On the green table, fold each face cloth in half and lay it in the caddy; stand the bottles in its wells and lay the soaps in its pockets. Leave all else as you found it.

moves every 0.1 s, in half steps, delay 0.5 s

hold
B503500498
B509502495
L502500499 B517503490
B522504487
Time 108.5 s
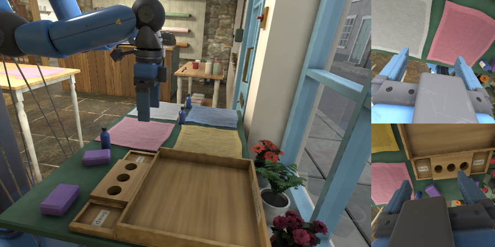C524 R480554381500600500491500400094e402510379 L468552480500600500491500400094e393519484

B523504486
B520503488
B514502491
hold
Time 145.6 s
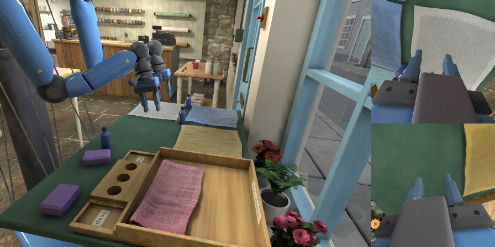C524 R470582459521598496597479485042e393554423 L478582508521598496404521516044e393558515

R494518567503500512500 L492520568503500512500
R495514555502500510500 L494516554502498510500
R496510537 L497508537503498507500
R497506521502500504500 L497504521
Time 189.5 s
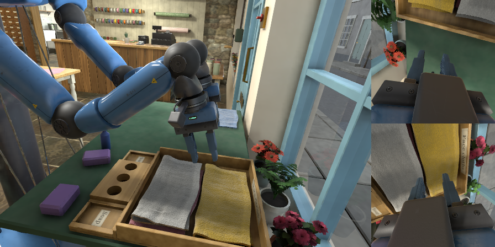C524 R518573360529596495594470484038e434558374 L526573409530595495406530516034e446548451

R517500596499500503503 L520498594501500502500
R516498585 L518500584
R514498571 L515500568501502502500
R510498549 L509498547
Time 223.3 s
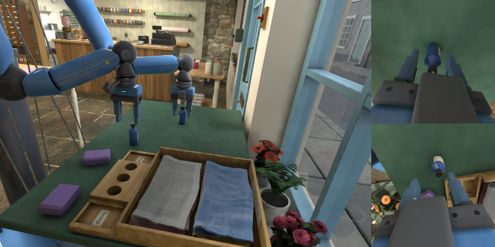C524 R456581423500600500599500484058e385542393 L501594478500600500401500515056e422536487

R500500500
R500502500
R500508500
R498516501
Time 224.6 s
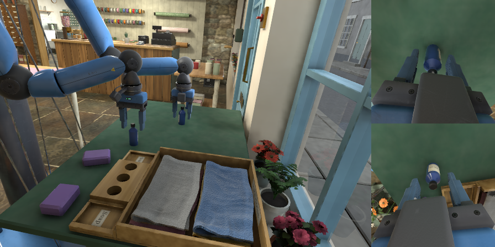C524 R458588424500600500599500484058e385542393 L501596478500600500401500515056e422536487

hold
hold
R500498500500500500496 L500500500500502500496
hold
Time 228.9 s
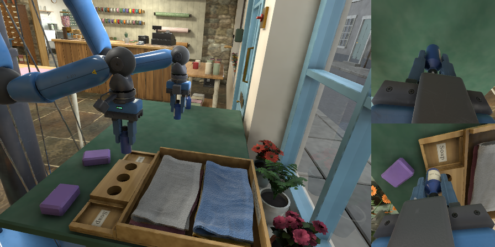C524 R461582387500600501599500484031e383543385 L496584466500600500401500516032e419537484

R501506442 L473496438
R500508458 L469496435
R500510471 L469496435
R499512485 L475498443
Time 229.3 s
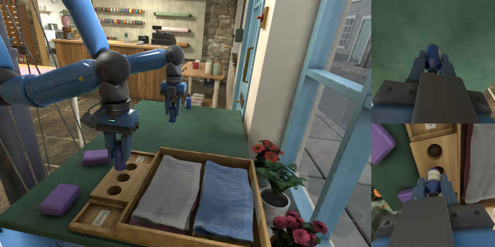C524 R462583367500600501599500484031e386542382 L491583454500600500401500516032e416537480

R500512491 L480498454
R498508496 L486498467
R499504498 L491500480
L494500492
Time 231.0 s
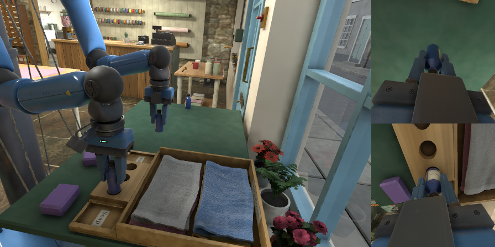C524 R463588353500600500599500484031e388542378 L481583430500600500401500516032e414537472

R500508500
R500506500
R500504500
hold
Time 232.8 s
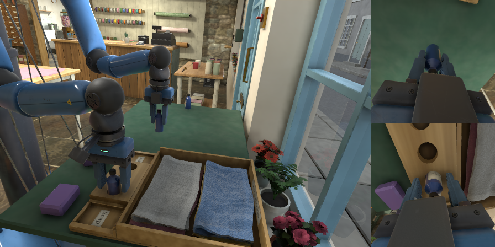C524 R463594353500600500599500484052e387542378 L481583430500600500401500516032e414537472

R500468500
R500462500 L499498498
R500458500 L498498496
R498460501 L497498495
R497466499500502500504 L497498493
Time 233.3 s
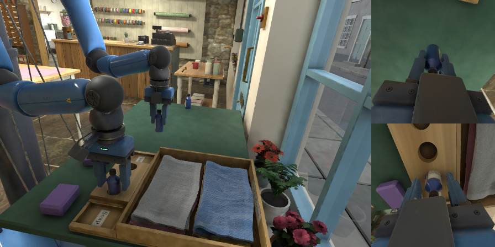C524 R463592353500600500599500484052e387542378 L481583430500600500401500516032e414537472

R494474496500510500500 L497498493
R488480493500520500510 L497498493
R474484488501528502500 L497498488
R463486482501532502505 L494498483
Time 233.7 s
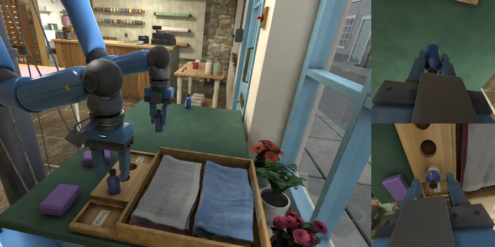C524 R463584353500600500599500484052e388541378 L481583430500600500401500516032e414537472

R458492482500532500500 L491500471
R462496485500532500503 L488500461
R467498487500534500500 L486498451
R471498490500536500503 L483498441
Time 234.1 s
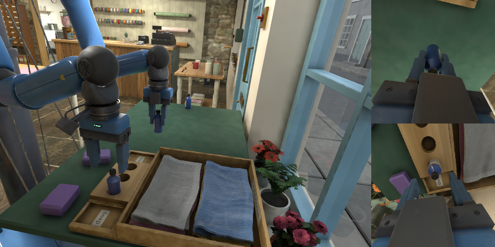C524 R460578352500600500596500471062e387542377 L480583427500600500401500516032e414536471

R472502491500536500500 L482498433
R473502490500534500503 L481498427
R473502490500534500500 L477500424
R473502490500536500503 L478498422
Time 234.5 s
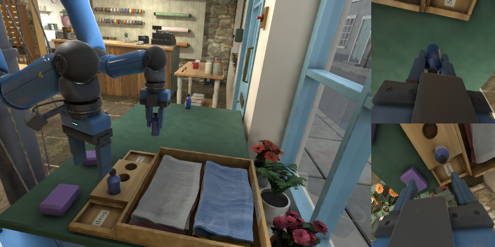C524 R452577348500600500587500451070e383543378 L478583421500600500401500516032e414536468

R472502491500536500500 L478498422
R472502493501534502503 L478498422
R475504494501534502500 L480500425
R477506493498536501503 L482500429
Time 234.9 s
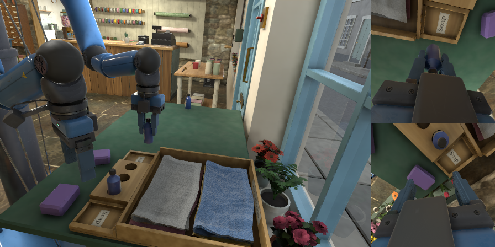C524 R446577346500600500571500429076e378543379 L474583406500600500401500516032e416533461

R477506493498536501500 L482498433
R478506495500534500503 L483498441500500500500
R477510498500534500500 L488500451
R477512498500534500503 L492500460
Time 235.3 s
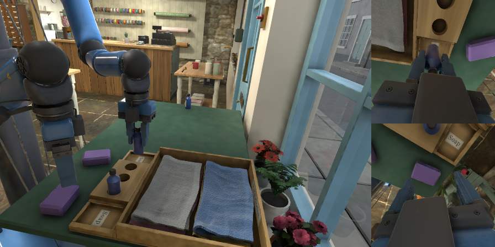C524 R440578344500600501546501411082e374544381 L469583386500600500401500516032e418525448

R479514499500534500500 L494506468
R482514500500534500500 L494512474
R487512500500528500500 L495514480
R489512501500522500503 L498512486
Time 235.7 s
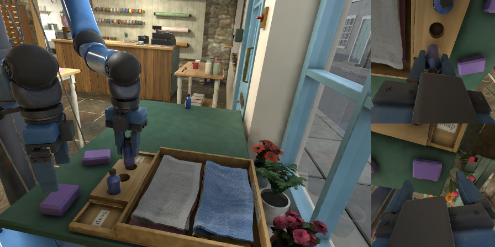C524 R435579343500600500524500403088e371544382 L466583374500600500401500516032e420519440

R491510500500516500500 L498508492
R496504500500508500500 L498504496
R498500501500504500500 L499502498
hold
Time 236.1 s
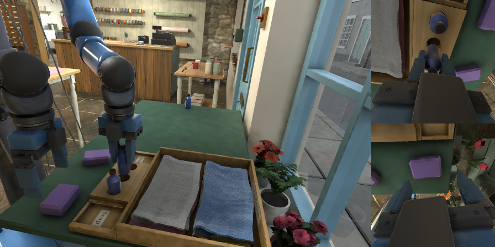C524 R431582342500600500498500400091e367544384 L465585367500600500401500516032e421512433

hold
R500500500 L499500503
L499502503
L499506503
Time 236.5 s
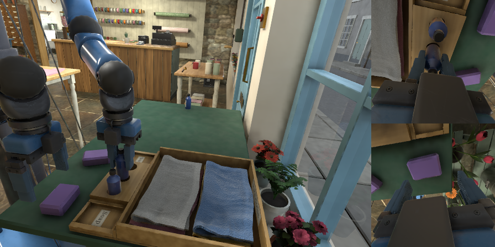C524 R430584342500600500488500401094e365544385 L465587366500600500401500516032e422508431

L501508502
L500508500
L500510500
L500514500
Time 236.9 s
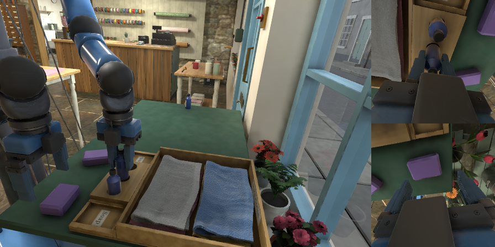C524 R430584342500600500487500401094e365544385 L465588366500600500401500516032e422508431

L500518500
L500516500
L500512500
L500508500
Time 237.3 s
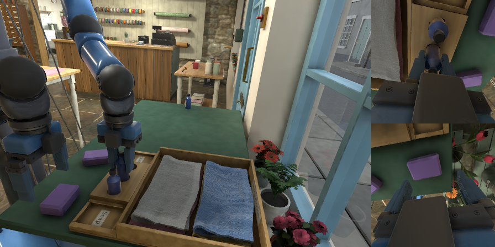C524 R430584342500600500487500401094e365544385 L465590366500600500401500516032e423507430

hold
hold
hold
L498502501
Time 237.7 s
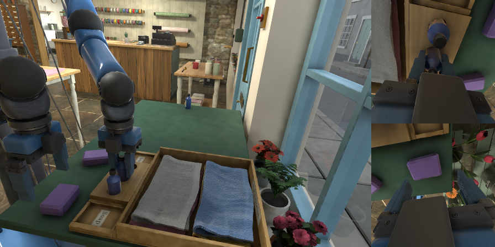C524 R430584342500600500487500401094e365544385 L465593366500600500401500516032e424504428

L498502501500500500522
L500502500
hold
hold
hold
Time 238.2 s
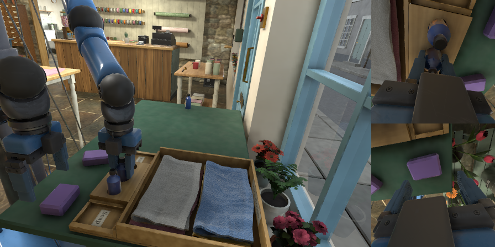C524 R430584342500600500487500401094e365544385 L465594366500600500401500516032e425502427

hold
hold
hold
L500494500
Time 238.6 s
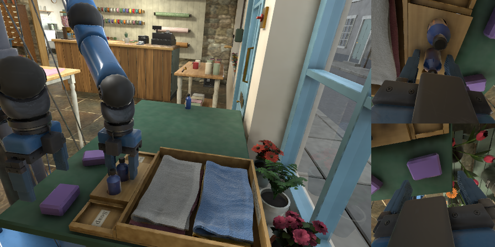C524 R430584342500600500487500401094e365544385 L465595366500600500401500516054e425500426

L500488500
L498482501
L498472501
L498464501
L499460503
L501460502
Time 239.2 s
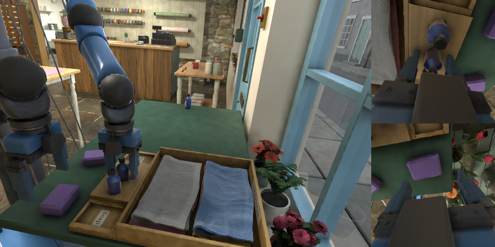C524 R430584342500600500487500401094e365544385 L465594366500600500401500516054e425501427

L502464504
L503472505
L504476514
L510478535
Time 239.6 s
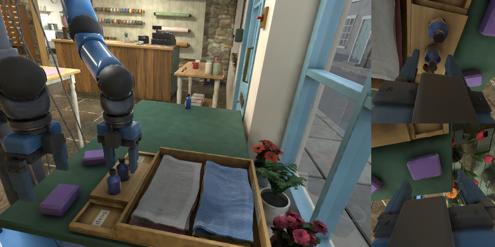C524 R430584342500600500487500401094e365544385 L465588366500600500401500516054e422509431

L518482562500500500503
L523486582
L526490592
L525496590
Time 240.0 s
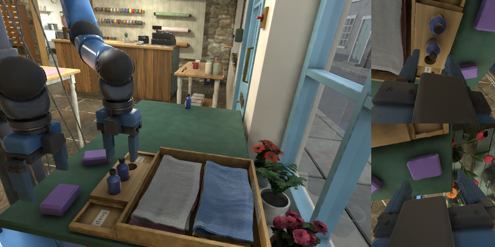C524 R430584342500600500487500401094e365544385 L465580367500600500401500516054e421512433

L524500584
L522500580
L522500580
L522500580
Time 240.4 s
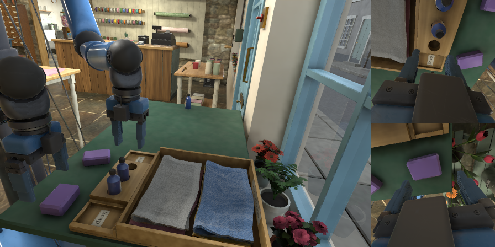C524 R430584342500600500487500401094e365544385 L468576379500600500401500516054e420521443

L523500582
L523500582
L523500582
L523500582
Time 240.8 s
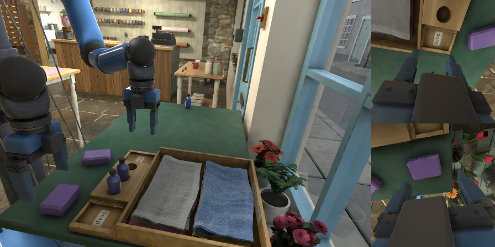C524 R430584342500600500487500401094e365544385 L473576398500600499401500516057e418529455

L522502585
L524502584
L523502586
L523500586
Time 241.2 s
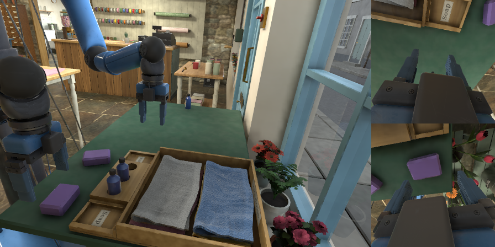C524 R430584342500600500487500401094e365544385 L478576416500600500401500516057e417533465

L523500586
L526500587
L526502587
L524504588
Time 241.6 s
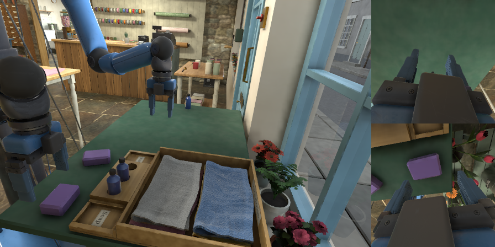C524 R430584342500600500487500401094e365544385 L484576437500600500401500516057e415537475

L525504590
L526504592
L526502592
L524502593
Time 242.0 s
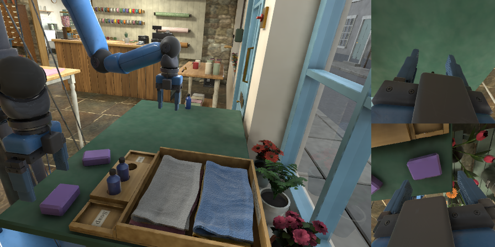C524 R430584342500600500487500401094e365544385 L488576454500600499401500516057e415538480

L527504594
L527504594
L528504595
L526504596
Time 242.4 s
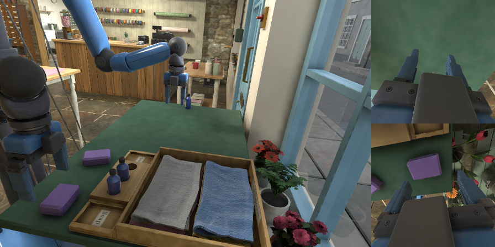C524 R430584342500600500487500401094e365544385 L494577476500600499401500516057e418537488

L527506598
L527506598
L526506592
L522506578
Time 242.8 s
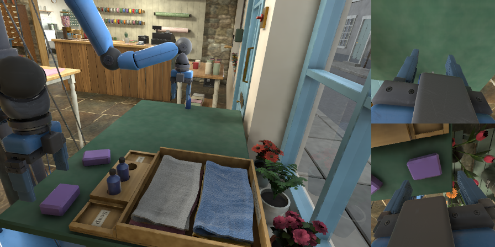C524 R430584342500600500487500401094e365544385 L499578495500600499401500516057e421536492

L517504565
L512502543
L508500525
L503500512
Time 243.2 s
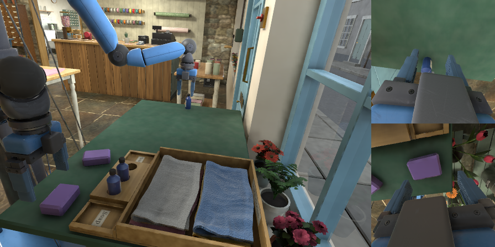C524 R430584342500600500487500401094e365544385 L504579516500600499401500516057e427532500

hold
hold
hold
R500500500500496500500
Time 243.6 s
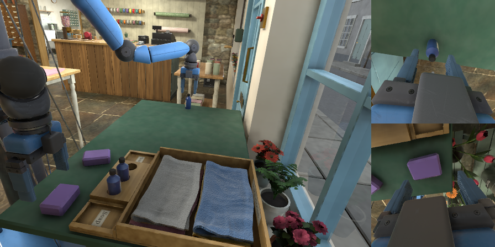C524 R430584342500600500487500401094e365544385 L508581531500600500401500516057e432528507

R501500502500492500500 L499502498
R501500502500488500500 L499504498
R501500502500482500497 L498504501
R502500504500474500500 L498506501
R503500505500470500495 L500508500
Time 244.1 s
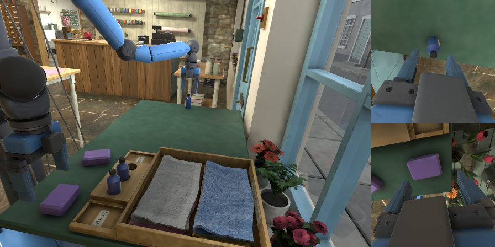C524 R430584342500600500488500401094e365544385 L509581532500600500401500516057e433528508

R501500506500468500500 L500510500
R500502504500466500500 L500510500
R502502504500466500500 L500510500
R502502504500466500497 L500510500
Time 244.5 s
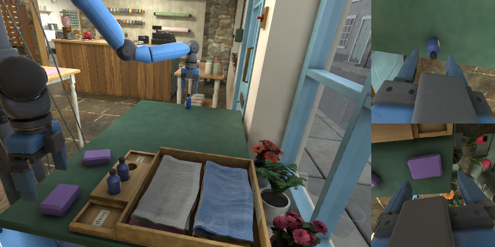C524 R430584343500600500497500400094e365544385 L509581532500600500401500516057e433528507

R502504504500466500500 L500508500
R502504504500466500500 L498508501
R502504504500466500500 L498510501
R502504504500466500497 L500510500
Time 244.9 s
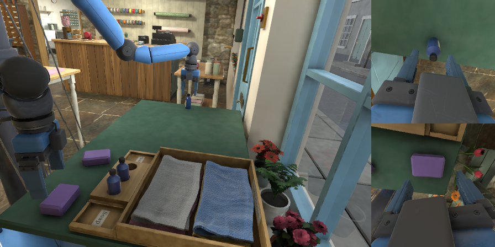C524 R430585344500600500521500402089e365544386 L509583532500600500401500516057e433528507

R500506504500466500500 L500510500
R500506504500466500500 L500508500
R502506504500466500500 L498508501
R502506504500466500497 L500510500
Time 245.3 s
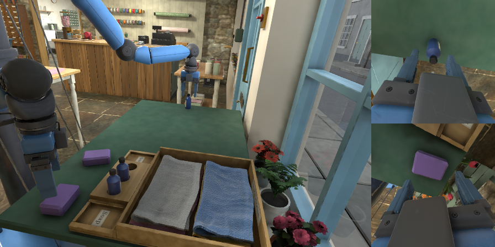C524 R431585345500600500546500411086e365544386 L508586532500600500401500516057e433528507

R501506502500466500500 L500510500
R501506502500466500500 L500508500
R501506502500466500500 L500508500
R501508502502466499497 L500510500
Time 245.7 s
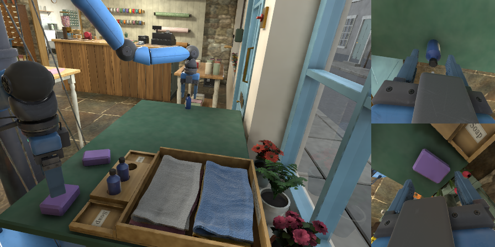C524 R431587345500600500568500426083e364544386 L508588532500600500401500516057e433528507

R501508502502466499500 L500510500
R501508502500466500500 L498510501
R502508504500466500500 L498508501
R501508502499468498497 L500508500
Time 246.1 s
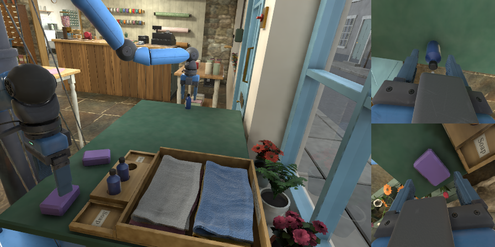C524 R431588346499600500585500447080e364544386 L508590532500600500401500516057e433528507

R501510502499474498500 L500510500
R498510501500480500500 L500510500
R500510500 L500506500
R500512500500498500500 L500504500
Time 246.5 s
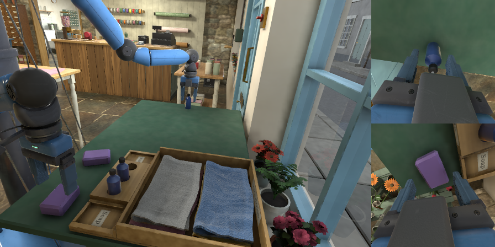C524 R432590347499600501597501474077e364544386 L508593532500600500401500516057e433528508

R500508500 L500504500
R500504500
R500502500500500500500 L500500500
hold
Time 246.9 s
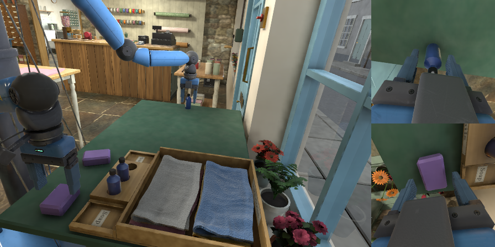C524 R432592347500600500600500491074e363544386 L508595532500600500401500516057e433528508

hold
R500502500
R500506500
R500512500
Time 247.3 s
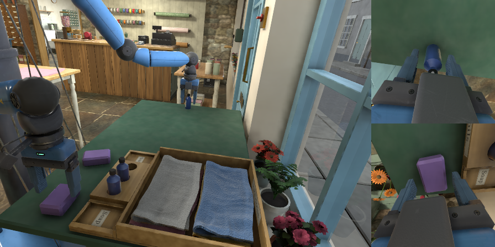C524 R432594347500600500600500492074e363544387 L508596532500600500401500516057e433527508

R500516500
R500516500
R500514500
R500512500
R498508501
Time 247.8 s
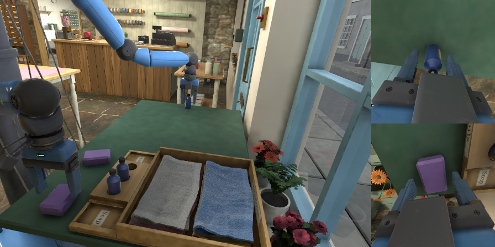C524 R432595347500600500600500492074e363544387 L508596532500600500401500516057e433528508

R498504501
hold
hold
R500500500500500500496 L500500500500500500496
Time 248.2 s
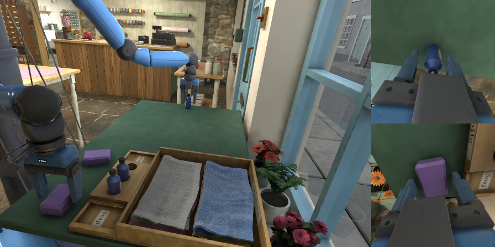C524 R432598347500600500600500492074e363544387 L508596532500600500401500516057e433528508

hold
hold
L500498500500500500496
R500500500500500500496
L500498500500500500496
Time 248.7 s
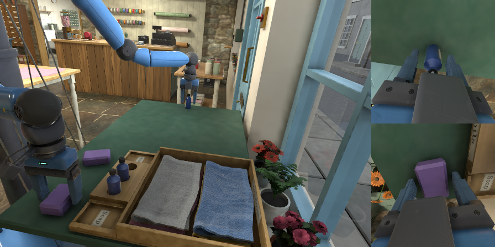C524 R432600347500600500600500492074e363544387 L508596532500600500401500516057e433528508

R500498500500500500496
L500500500500500500496
R500500500500500500496
L498500501500500500496
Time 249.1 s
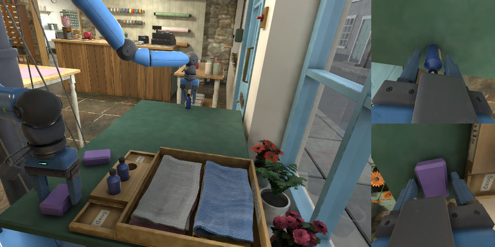C524 R432600347500600500600500492066e363544387 L508596532500600500401500516049e433527508

R500500500500500500496
L500500500500500500496
R500498500500500500496
L500498500500500500496
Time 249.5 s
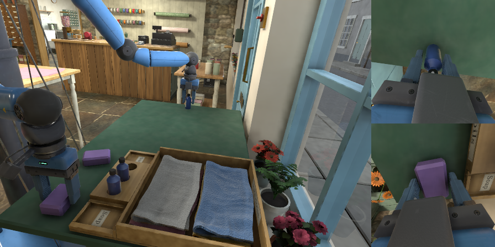C524 R432600347500600500600500492058e363544387 L508596532500600500401500516041e433527508

hold
L500500500500500500496
hold
hold
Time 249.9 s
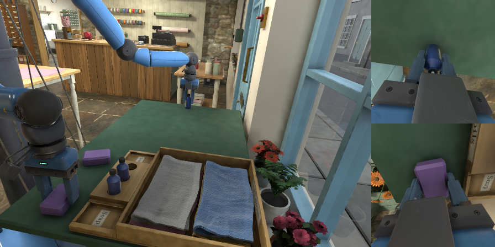C524 R432600347500600500600500492054e363544387 L508596532500600500401500516033e433527508

L499494498
L498490496
L497482495
L496474491
L493466486
L492466479
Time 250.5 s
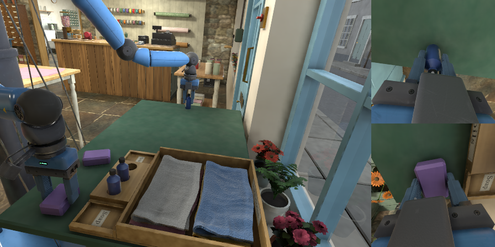C524 R432600347500600500600500492054e363544387 L508595532500600500401500516032e433528508

L491474471
L489482463
L486488456
L484490448
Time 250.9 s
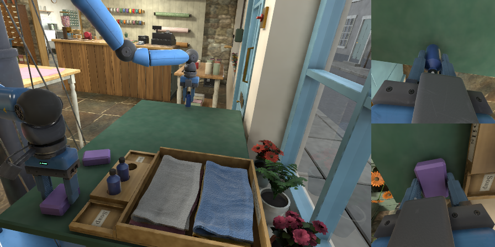C524 R432600347500600500600500492054e363544387 L508590530500600500401500516032e431529506

L480492439
L478490431
L474492422
L474494417
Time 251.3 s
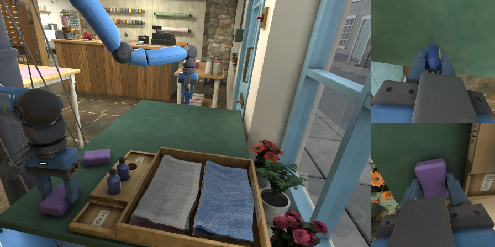C524 R432600347500600500600500492054e363544387 L506586524500600500401500516032e429531504

L474494413
L472494409
L471494405
L472494403
